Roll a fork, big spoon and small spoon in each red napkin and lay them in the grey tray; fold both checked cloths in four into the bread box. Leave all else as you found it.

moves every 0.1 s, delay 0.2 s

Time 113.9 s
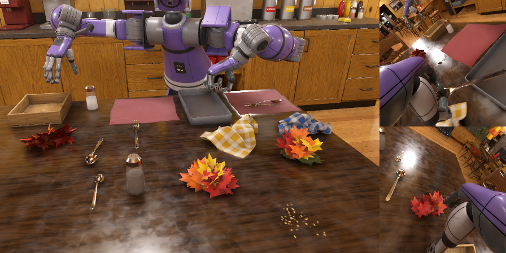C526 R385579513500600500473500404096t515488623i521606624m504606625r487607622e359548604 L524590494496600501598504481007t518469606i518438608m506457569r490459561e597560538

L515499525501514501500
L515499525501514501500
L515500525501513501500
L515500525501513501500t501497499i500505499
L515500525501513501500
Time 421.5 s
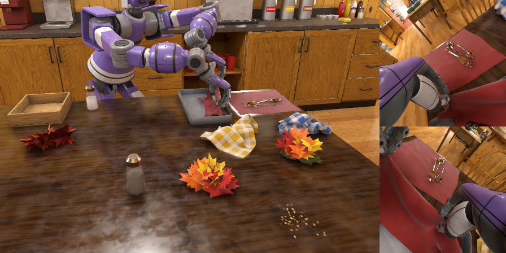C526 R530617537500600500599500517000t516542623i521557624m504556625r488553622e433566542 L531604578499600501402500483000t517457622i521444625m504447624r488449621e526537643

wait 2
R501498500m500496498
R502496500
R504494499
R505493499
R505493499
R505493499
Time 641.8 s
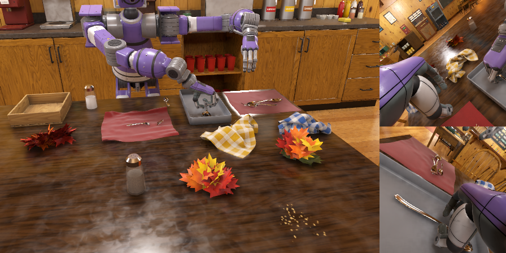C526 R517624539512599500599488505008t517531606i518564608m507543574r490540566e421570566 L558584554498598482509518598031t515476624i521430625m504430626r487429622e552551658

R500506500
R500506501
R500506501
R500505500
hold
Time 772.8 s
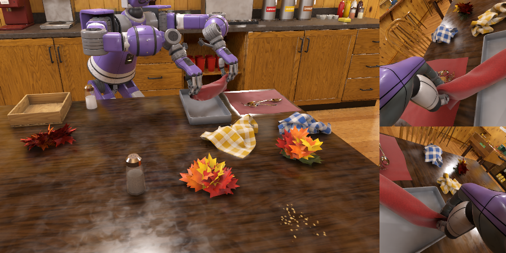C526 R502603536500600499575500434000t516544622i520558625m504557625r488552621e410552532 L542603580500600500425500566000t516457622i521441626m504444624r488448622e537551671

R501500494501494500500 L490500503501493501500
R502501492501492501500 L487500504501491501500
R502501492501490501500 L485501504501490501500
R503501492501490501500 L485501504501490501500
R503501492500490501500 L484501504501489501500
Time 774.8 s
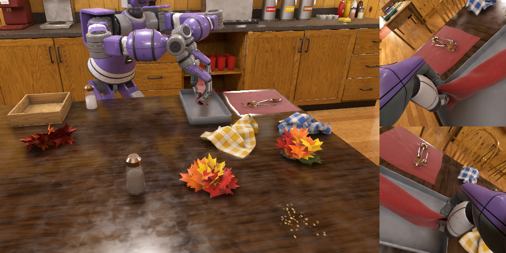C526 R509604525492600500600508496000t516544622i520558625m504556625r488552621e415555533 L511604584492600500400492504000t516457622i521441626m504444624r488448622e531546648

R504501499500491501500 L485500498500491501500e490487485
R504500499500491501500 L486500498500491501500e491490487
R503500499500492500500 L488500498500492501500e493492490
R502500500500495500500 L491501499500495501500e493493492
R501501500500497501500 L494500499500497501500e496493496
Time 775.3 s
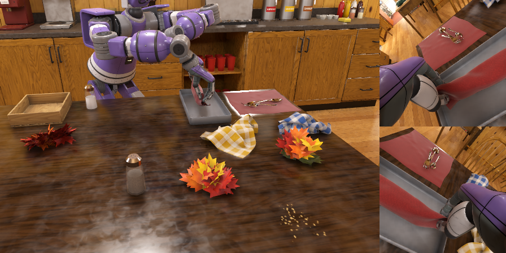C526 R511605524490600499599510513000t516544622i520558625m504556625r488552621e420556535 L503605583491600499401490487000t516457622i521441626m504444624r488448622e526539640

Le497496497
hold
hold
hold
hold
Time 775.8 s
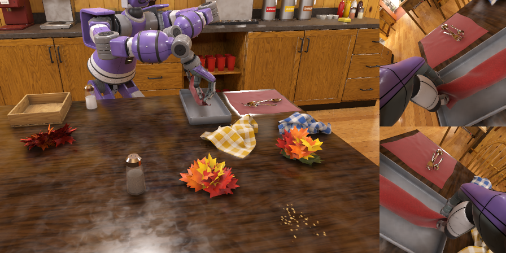C526 R511605524489599499598511517000t516544622i520558625m504556625r488552621e422556535 L501605582490599498402490483000t516457622i521441626m504444624r488448622e523537638

R500501500 L500501501
R500502500 L500502501
R499504500 L499504500
R498505500 L498506500
R497507500 L498507500
R496508500 L498508501
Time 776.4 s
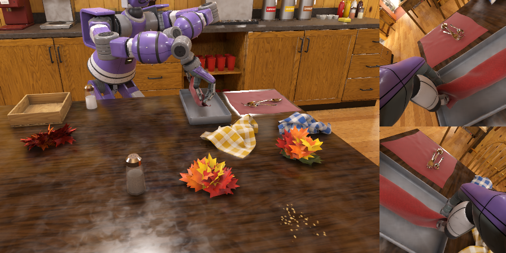C526 R511606524489599499598511517000t516544622i520558625m504556625r488552621e421557535 L501606582490599498402489483000t516457622i521441626m504444624r488448622e524537638

R496509500 L498508501
R497508500 L498508500
R498508500 L498508500
R498508500 L499509500
R499507501 L500508501
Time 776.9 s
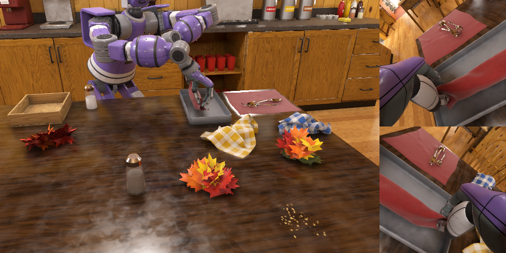C526 R509610524489599499598511517000t516544622i520558625m504556625r488552621e419559535 L500610582490599498402489483000t516457622i521441626m504444624r488448622e523540637

R501507501 L501506501
R502507501 L502506501
R503506500 L504506500
R504504500 L504505501
R505504501 L504504501
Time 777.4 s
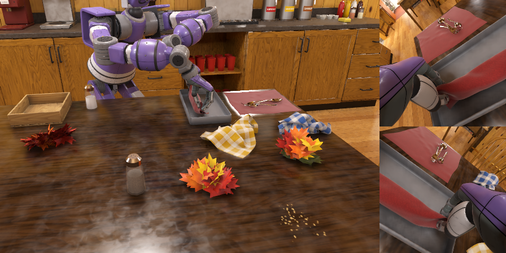C526 R509615524489599499598511517000t516544622i520558625m504556625r488552621e419561535 L500614583490599498402489483000t516457622i521441626m504444624r488448622e524542636

R506503501e506498502 L505504501
R506503501 L506503501
R506501501499500501500 L507501502500499501500e502497504
R506501502 L507501502
R507501501 L507501501
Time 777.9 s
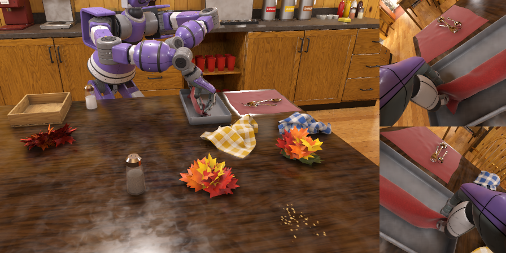C526 R512616525489599499598511517000t516544622i520558625m504556625r488552621e422561536 L503617583489599498402489483000t516457622i521441626m504444624r488448622e525544637

R507502501 L507501501500500501500
R507501501500500501500 L507500501
R507500501 L507500501
R507500502 L507501501499500501500
R507501501 L506501501
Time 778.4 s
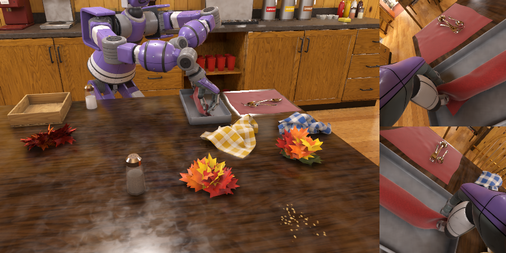C526 R516617525487599498598513517000t516544622i520558625m504556625r488552621e427561538 L507617584488599498402488483000t516457622i521441626m504444624r488448622e526543640

R506501501500500501500 L506501502
R505501501 L505501501
R504500501 L504501501
hold
R501500500
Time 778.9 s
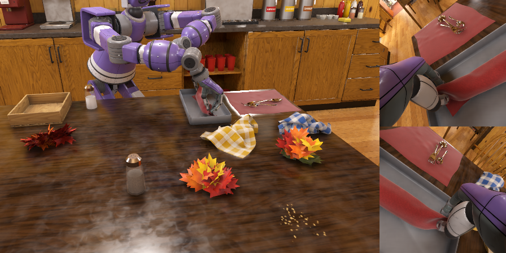C526 R519617526487599498598514517000t516544622i520558625m504556625r488552621e431561540 L510617584487599497402486483000t516457622i521441626m504444624r488448622e528544643

hold
hold
hold
R500501500 L501500500500500501500
R501502500499500501500 L502500500
R502503500499500502500 L503501500
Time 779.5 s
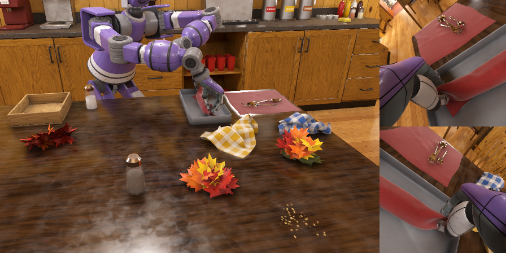C526 R519617526487599498598514517000t516544622i520558625m504556625r488552621e432561541 L510618584487599497402487483000t516457622i521441626m504444624r488448622e528544643

R502503500 L504501501
R503504501500499502500 L505502501
R503505501500500503500 L505502501
R504505501499500503500 L505502501
R504505501499500502500 L505503500500500499500
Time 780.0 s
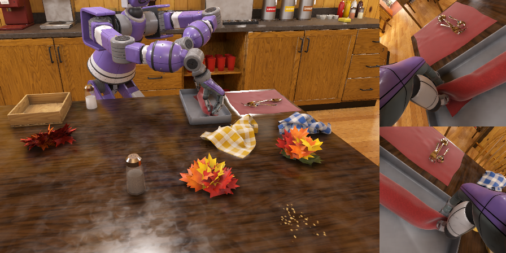C526 R520619526484599497597516517000t516544622i520558625m504556625r488552621e435562542 L512618585486599497403486483000t516457622i521441626m504444624r488448622e528544644

R504504501 L504503500
R504504501500500499500 L503504500
R504503501500500498500 L503504500500500499500
R504502501501500497500 L502504500501500498500
R504501500501500497500 L502504500
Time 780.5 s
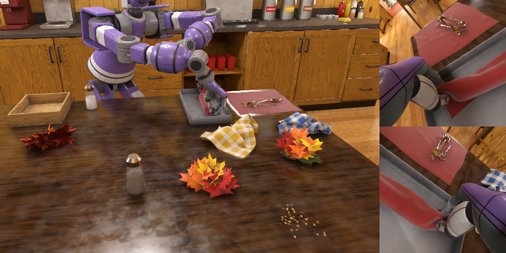C526 R522621527481598497597519517000t516544622i520558625m504556625r488552621e439562545 L514620585487599497402486483000t516457622i521441626m504444624r488448622e529545645

R503502500500500498500 L501504500500500499500
R502502501500500498500 L501503500500500499500
R502501501
hold
hold
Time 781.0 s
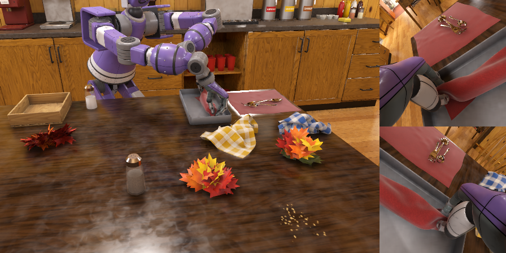C526 R524622527486599497597515517000t516544622i520558625m504556625r488552621e438564545 L515622585489599498402489483000t516457622i521441626m504443624r488448622e529546644

hold
hold
Rt501513494i501488495m501496498r500502501 Lt502485493i499513494m500504498r500498500
R499500500t500497500i501501499m500507500r499513501 L500500500500500499500t500502499i500500498m500493500r499487501
R499500500500500499500t499478503i501516500m500513500r500524501 Lt500522502i500485500m500483501r500477501
R499500500t498471503i500521501m500518501r500519500 L499500500500500499500t500529503i500482500m500480501r500481500
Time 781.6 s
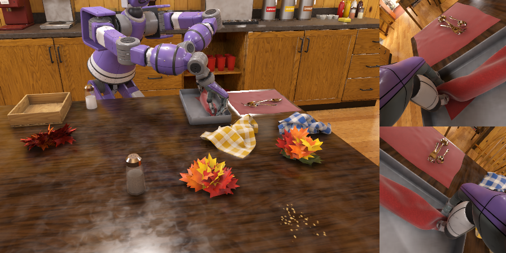C526 R524622527486599497598514517000t517544622i520558625m504556625r488552622e438564545 L515622585489599498402489483000t516457622i521441626m504443624r488448622e528546644

R499500500501500498500t499474502i500519501m500515501r501510499 L499500500500500499500t500527502i500481500r501490499
R499499500501500498500t499487500i500509500m500511500r500508499 L499500500500500499500t499513501i500491500m500492500r500492499
R498499499500500498500t500496500 L499500500500500499500
R498499499500500498500 L499499500501500498500
Rr500501500 L499499499
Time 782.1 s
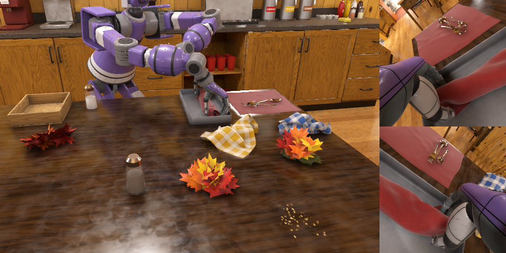C526 R524622527489599498598511517048t515515624i521579626m504577625r488575622e436564544 L515622585491600498402491483049t515486624i521421625m504422626r488425622e528546643

R499500500501500498500 L498500499500500499500
L498500500500500499500
R498500500500500498500 L499500500500500498500
R498499500500500498500 L499500500
R498500499501500498500 L499500500500500499500
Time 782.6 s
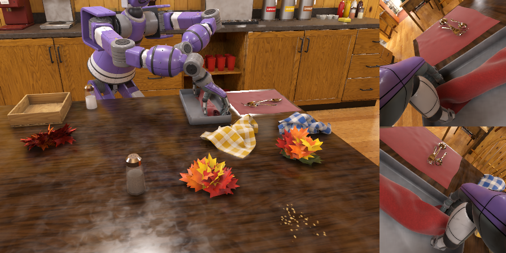C526 R523622527492600499598508517050t515514624i521580625m504579625r487580622e434565542 L514621585494600499402494483051t515486625i521420626m504421625r487420622e527546642

R499500500501500498500 L499499500501500499500
R499500500 L499499500501500498500
R498499500500500498500
L498500499500500499500
R499499500500500498500 L498500499500500499500
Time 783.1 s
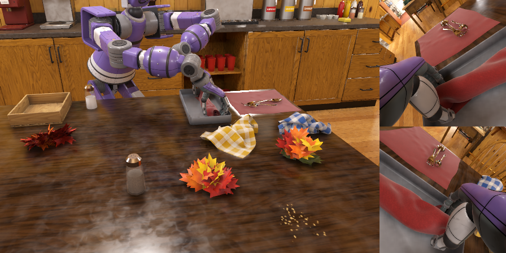C526 R523622527495600499598505517050t515514624i521580625m504579625r487580622e431566541 L514621585497600500402497483051t515486625i521420626m504421625r487420622e527546640

R499499500501500498500 L499500500500500498500
R498499499501500498500 L499499500e498496497
R498498499 L499498500500500499500
R499496500500500499500 L499496500
R500494500t500497500i500502500m500503500r500503500 L500495500t500501500i500498500m500498500r500498500
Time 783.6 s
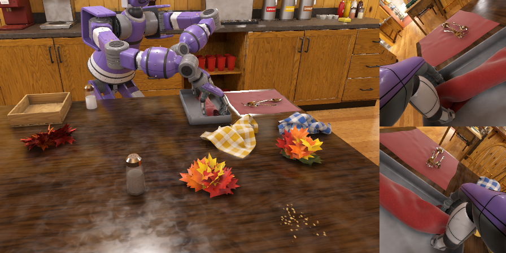C526 R522621527499600500599501517050t515514624i521580625m504579625r487580622e428567540 L513621585499600500402499483051t515486625i521420626m504421625r487420622e526545639

R500493500t500496500i500504500m500504500r500504500 L500493500t500503500i500496500m500496500r500496500
R500492500e499494499 L499492500
R500491500i500502500e499493499 L499491500
R500491500e499494499 L500491500
R499490500e499493498 L500490500500501500500
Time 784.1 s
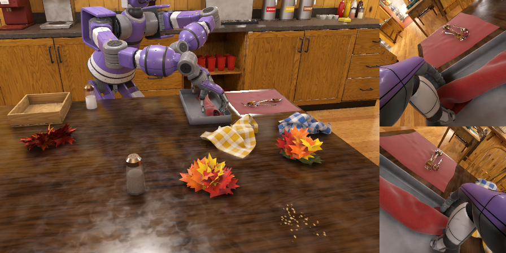C526 R522618527500600500599500517057t515511624i521583625m504583625r487583622e427565539 L513618584500600500401499483056t515488625i521417626m504417625r487417622e526543639

R499488500500502500500 L501489499500502500500
R498485499500504501500 L502485499500503501500
R497483499500505502500 L502483499500505501500
R496480499500506502500 L503480499500507502500
R495479500500507502500 L504479499500508502500
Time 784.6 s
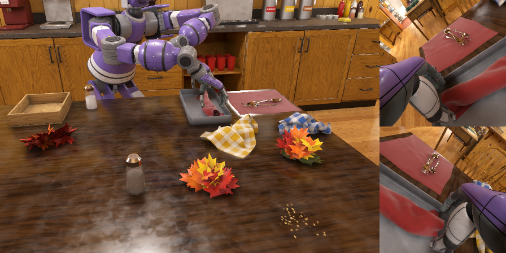C526 R521612527499600500599501514058t515511624i521583625m504583625r487584622e426561538 L513612584499600500401499485057t515489625i521417626m504417625r487417622e526540641

R496480499500507502500 L504480499500507502500
R497483499499506502500 L503483499500506502500e502488510
R498488500500505502500 L502489499500504502500
R498492500500503501500 L501492499500503501500
R499497500
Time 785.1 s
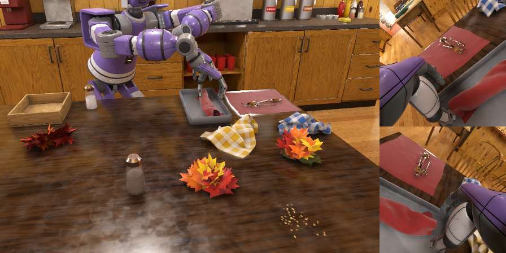C526 R519602526496600500600504503058t515511624i521583625m504583625r487584622e424555536 L515602584496600500400496498057t515489625i521417626m504417625r487417622e528534646

hold
hold
R499500500500502500500t500503500i500497500m500498500r500497500 L503500500500501500500t500498500i500502500m500503500r500503500
R498501500500503500500t500509500i500492500m500492500r500492500 L506500499500504500500t500492500i500508500m500509500r500508500
R497501501500506499500t500512500i500488500m500488500r500488500 L511501497500507499500t500489500i500512500m500512500r500512500
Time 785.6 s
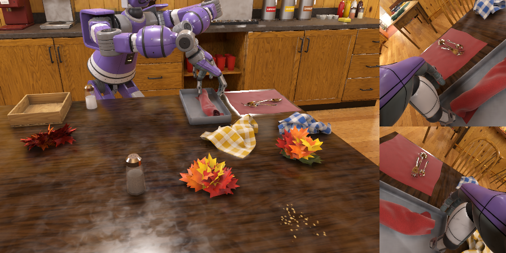C526 R518600526495600500600505500058t515511624i521583625m504583625r487583622e424554536 L515600583495600500400495501057t515489625i521417626m504417625r487417622e528533647

R496501501500509499500t500507500i500493500m500492500r500493500 L515501496499510499500t500493500i500508500m500507500r500507500
R494501501500511499500t500506499i500496499m500499500r500495500 L520501495499512499500t501493498i500504499m500502499r500506500
R493501501499512499500t500500499i500498500m500499500 L523502495499515499500t500498500i500503500m500502500r500502500
R493502502499513499500t500501500m500499500r500498500e491494497 L523502495500515499500t500496499i500503500m500502500r500502500
R494502502500513499500t501509498i500494499m500496499e492494498 L523502495500515499500t501488498i500508499m500504500
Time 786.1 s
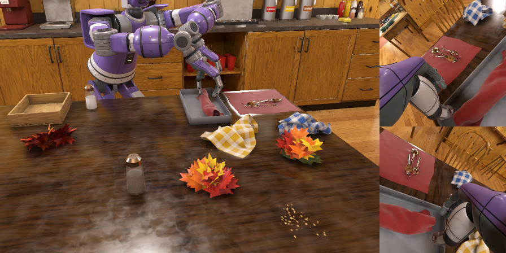C526 R516600527496600500599504485036t515522624i521572625m504574625r487572622e420553535 L523600581496600500402496517035t515478624i521428625m504427625r487428622e530533652

R493502501500513499500t500500501i500498500m500499500r500499500 L524502494499515499500t500498500i500502500m500501500
R493502502500513499500t500502500i500498500m500499500 L524502494499515499500t500502500i500499500
R493502502500514499500t500509498i500494499m500497500 L524502494499515499500t499506501
R493501502500513499500t500501500i500499500m500500501 L523501494499515499500
R493502501499513499500t500497501i500503501m500499501 L524501495499515498500e503503511
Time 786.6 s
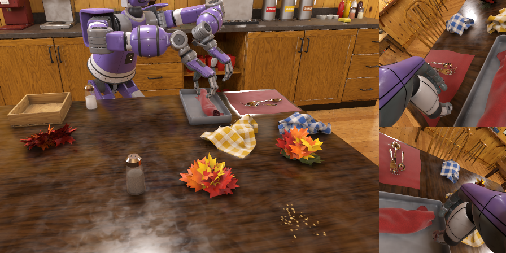C526 R513601528499600500592501461030t515525624i521568625m504571625r487570622e416551534 L535601578498600501410498544029t515474624i521431625m504430625r487429622e533535660

R493502501499513499500i500505501 L523501495499515498500e503503512
R493502501500512500500 L521502495499514499500e502503508
R495500501500510500500e499496500 L518501495499511500500e501504506
R496501501500507500500 L513501497499508500500
R498500501500504499500 L508500498499505499500
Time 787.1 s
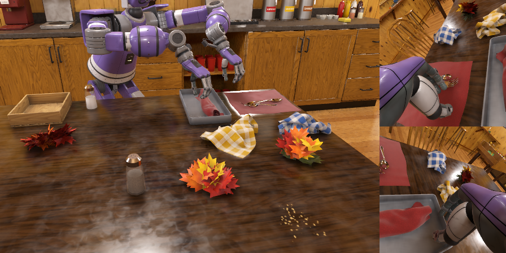C526 R509602528500600500581500441030t515524625i521570625m504570626r487570622e414552533 L547602575500600500425500566031t515476624i521430625m504430625r487429622e535537665

R499502501500502500500
L501500499500501500500
hold
hold
hold
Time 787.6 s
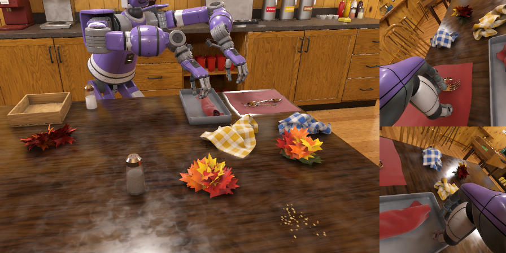C526 R508602529501600499577499437031t515524625i521570625m504570626r487570622e414551533 L550603574500600500430501571031t515476624i521430625m504430625r487429622e535539667

B500501499
B501503498
B501506496
R500500500 B502508495
B502511493
B503513492
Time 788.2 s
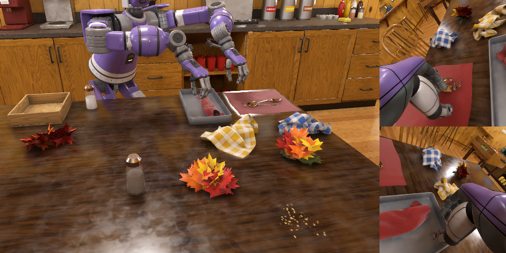C526 R509602529501600500577499436031t515524625i521570625m504570626r487570622e414551534 L551603574500600500430501572031t515476624i521430625m504430625r487429622e536539667

B503515490
B504517489
B504520488
B505522486
L501500501 B505524485
